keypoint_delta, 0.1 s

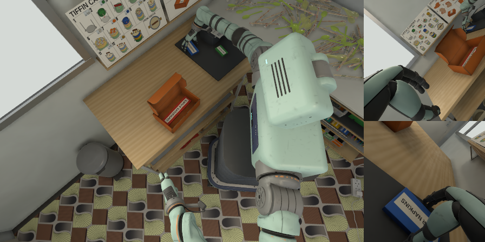R -32 977 877, 0 100 0, -87 -1 -50, 78, tips 13 -6 105, 18 84 106, 3 85 105. L -119 753 38, -18 94 29, 50 34 -80, 36, tips 13 -15 104, 18 -63 106, 4 -63 105. Base. Camera 1764, -8 93 35, 100 9 0

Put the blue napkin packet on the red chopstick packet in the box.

R500505500496500497504500502t500500500i500501500m500500500 L500500500503502496498498503t501501500i500500499 B500500500
